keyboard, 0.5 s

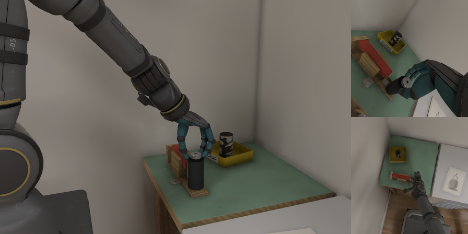R 37 289 696, -1 100 -1, 91 1 42, 30, tips 13 18 104, 20 61 105, 5 60 106. Base. Camera 388, -1 28 96, 100 2 0

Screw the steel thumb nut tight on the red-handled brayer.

> d1 q20
